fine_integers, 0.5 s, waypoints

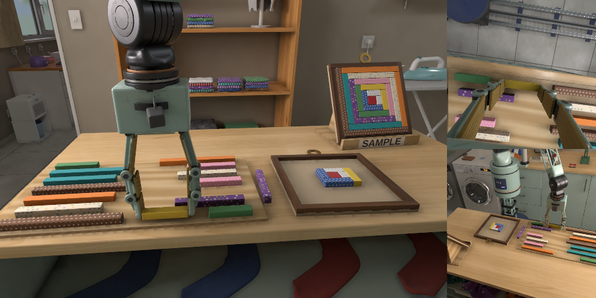R 604 637 40, 0 0 -100, -1 100 0, 88. Base. Camera 105 560 371, 91 -7 -40, -8 -100 0
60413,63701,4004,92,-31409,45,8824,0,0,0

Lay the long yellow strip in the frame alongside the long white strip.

62796,57879,8063,91,-31398,60,8035,0,-2,0
